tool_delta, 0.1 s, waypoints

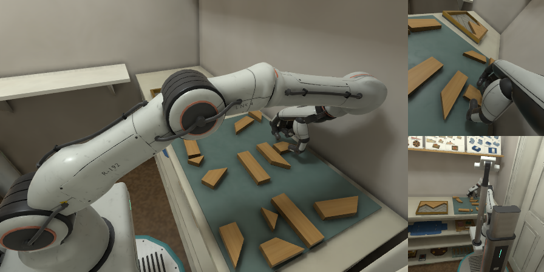R 296 452 534, -1 100 0, -40 0 92, 27, tips 23 33 155, 23 100 156, 9 62 105, -14 57 94, -30 55 85. Base. Camera 1326, 0 61 79, 100 0 0

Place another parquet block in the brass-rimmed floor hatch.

R500501509500499502501t501500500i500500500m500500500r500500500l500500500 B500500500
